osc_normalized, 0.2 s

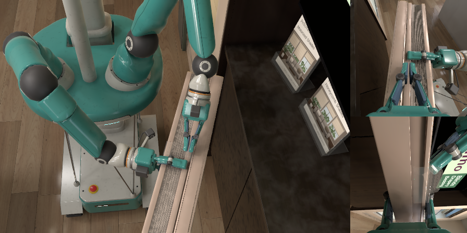R 498 285 961, 32 95 2, 0 -2 100, 43. L 456 309 1016, 66 -23 -71, -33 -95 0, 3. Camera 1011 189 2004, -55 8 -83, 10 99 2

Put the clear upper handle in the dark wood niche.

[0.000, 0.000, 0.000, 0.000, 0.000, 0.000, 0.29, 0.000, -0.002, 0.019, 0.000, 0.000, 0.000, 1.00]
